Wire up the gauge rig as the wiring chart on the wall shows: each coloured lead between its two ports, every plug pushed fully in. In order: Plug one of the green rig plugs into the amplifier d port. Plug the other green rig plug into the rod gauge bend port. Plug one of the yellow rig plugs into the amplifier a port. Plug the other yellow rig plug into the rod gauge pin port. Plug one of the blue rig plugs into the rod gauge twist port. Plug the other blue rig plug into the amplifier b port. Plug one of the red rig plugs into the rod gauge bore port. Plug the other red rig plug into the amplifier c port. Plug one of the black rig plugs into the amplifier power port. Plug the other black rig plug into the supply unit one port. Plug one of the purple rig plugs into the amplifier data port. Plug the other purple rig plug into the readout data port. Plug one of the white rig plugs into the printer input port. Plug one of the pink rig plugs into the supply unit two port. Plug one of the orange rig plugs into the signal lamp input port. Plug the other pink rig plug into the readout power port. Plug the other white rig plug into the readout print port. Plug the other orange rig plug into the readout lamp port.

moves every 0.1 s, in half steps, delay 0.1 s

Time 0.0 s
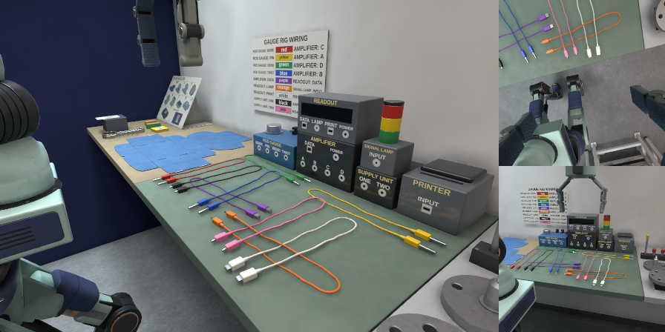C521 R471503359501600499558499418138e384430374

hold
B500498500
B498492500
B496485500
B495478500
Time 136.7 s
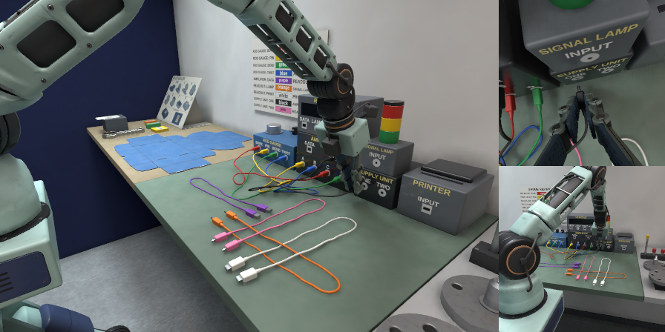C521 R563575415535590526559500419012e475470354

hold
hold
hold
hold
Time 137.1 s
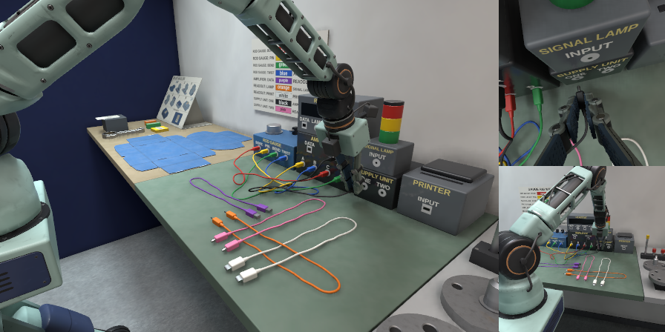C521 R562575416535590526559500420012e475470354

R501500501
R506500503
R507500504
R507500504
R509500505500502500500
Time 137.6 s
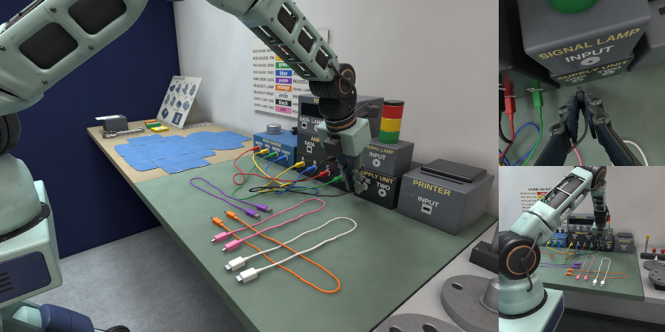C521 R564575416535590526559500420012e475471355

R510500507
R510500507
R509500505
R510498507
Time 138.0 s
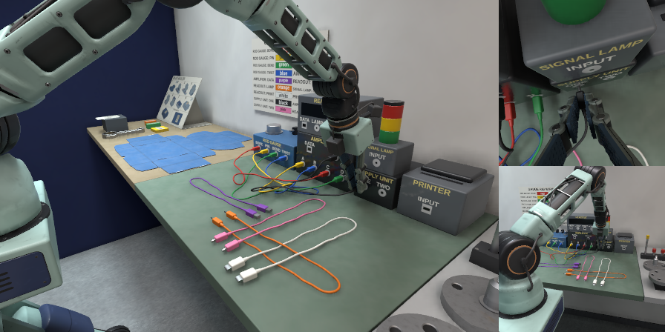C521 R565576417534590525559500419012e476473356

R511498508
R513498510
R514498511
R516498512
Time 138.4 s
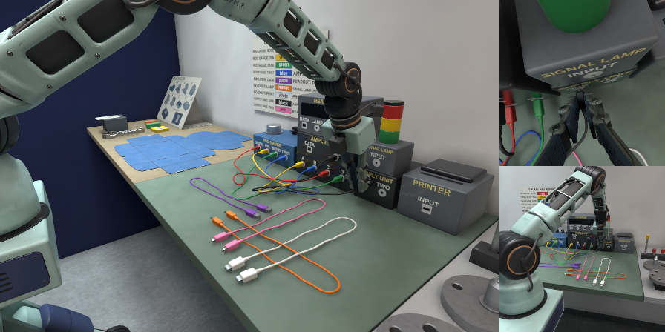C521 R567575418534591524559500419012e477475357

R517498514
R519498512
R523498516
R501504501500500500500
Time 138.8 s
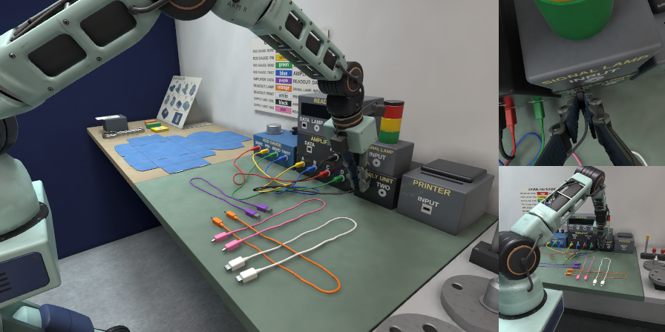C521 R567575419533592524559500419012e478476359

R501502501503500497500
hold
hold
R503500503
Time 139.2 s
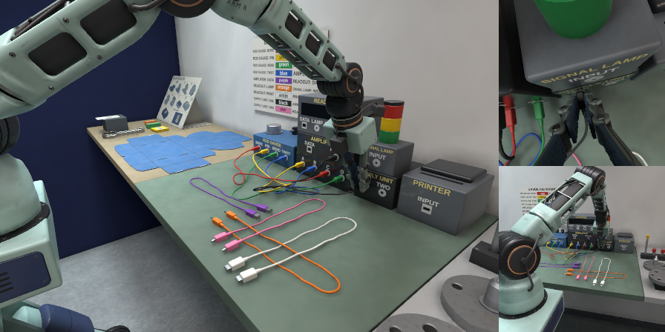C521 R567576419533591524558500419012e478475358

hold
R503500503500498497500
R501498501501498496500
R499498501503500497500
hold
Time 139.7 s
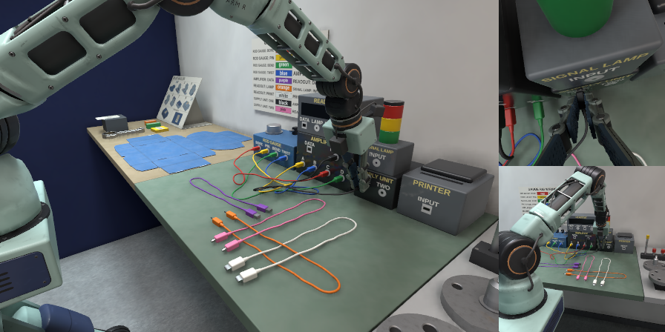C521 R567576419535590525559500419012e477474357

hold
R500498500500500500516
hold
R499498499
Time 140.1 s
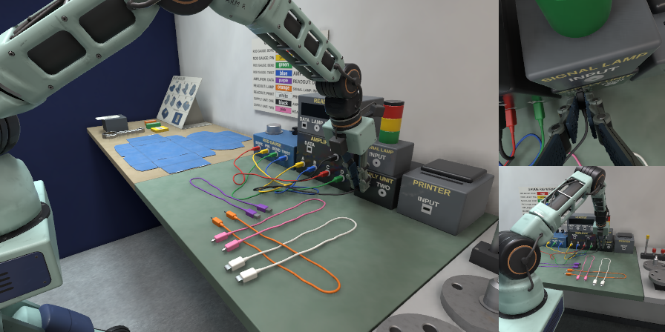C521 R567575419535590525559500419022e477474357

hold
R496496496
R487488490
R477476484
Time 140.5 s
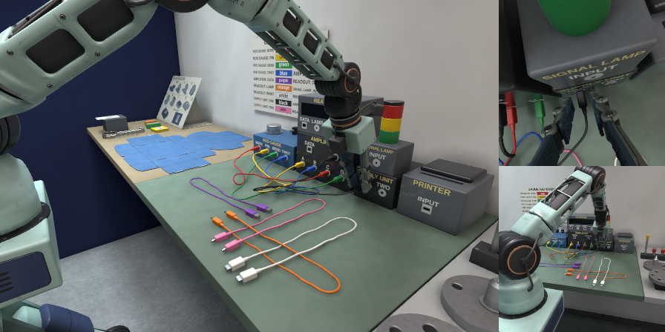C521 R566574418535590525559500419028e476472356

R467468479
R459466480500508500500
R449470484499522501500
R438478490499534501500
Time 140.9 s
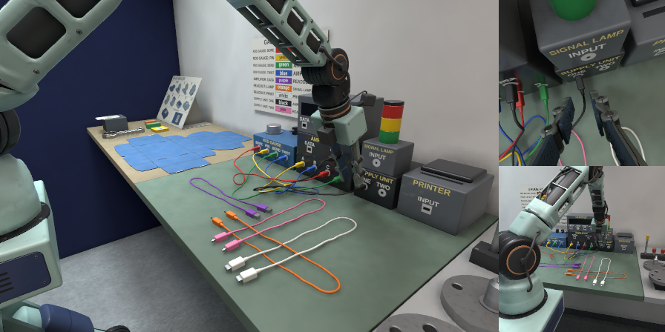C521 R557567413537590523552500415028e468461355

R426486496499548501500
R419488497497560503500
R417488500497566503500
R411488501497572500500
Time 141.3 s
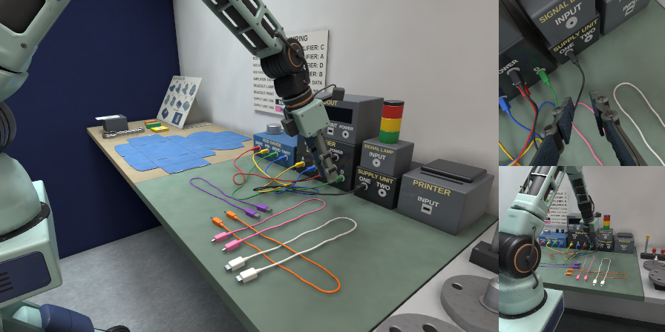C521 R540564413542590507514501401028e451450371

R404486499497576500500e424478568
R401490499496578502500
R400504498497578503500
R404520502496570502500
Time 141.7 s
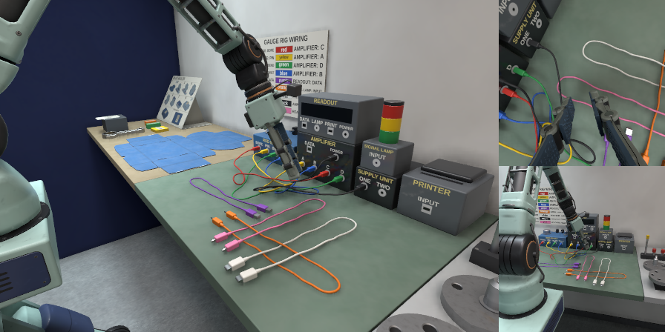C521 R519563413539591483458501409028e436446383

R418538499496554502500
R435548499499538501500
R458542498499522501500
R476528499499510501500
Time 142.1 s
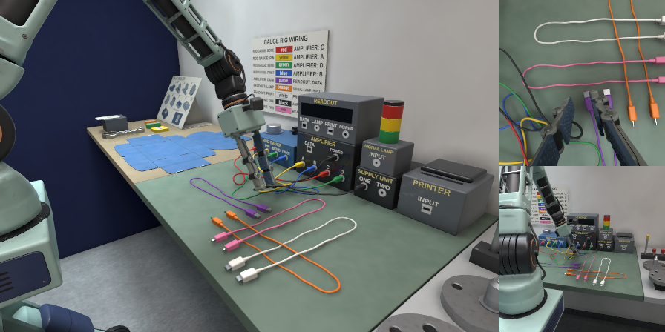C521 R505571413532591472433501426028e433449391

R489512500499504501500
R497502500
hold
hold
